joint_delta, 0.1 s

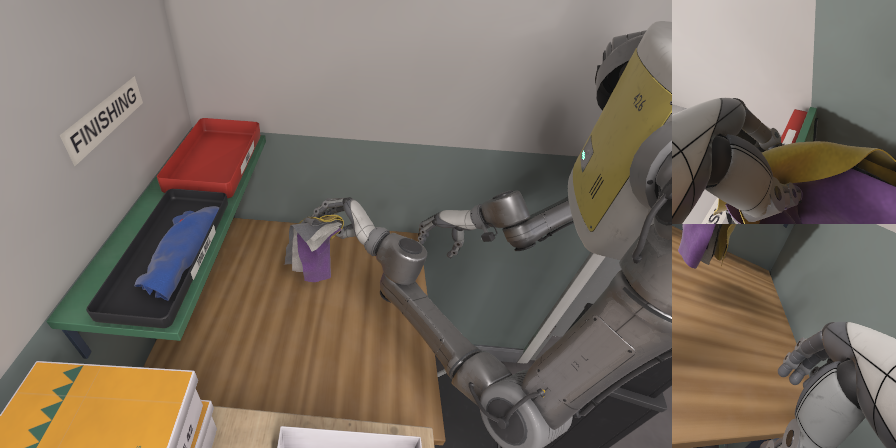R joints -24 28 -48 121 -41 -63 76, 320 -190 123, 14 4 -99, 96 -27 12, 69, tips 12 8 134, 25 94 135, 7 94 136, -11 94 132. L joints 7 13 -41 91 -89 -20 62, 603 -4 277, 91 5 -42, -33 71 -63, 7, tips 16 -37 135, 25 -60 136, 7 -59 135, -11 -55 132. Torso joints 939. Base. Camera 363 647 885, 22 -71 -66, -94 -33 4

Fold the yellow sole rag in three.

R500500500500500500500501t500500500i500500500m500500500r500500499 L520531487501442489635493t501489498i499505498m500501500r500501499
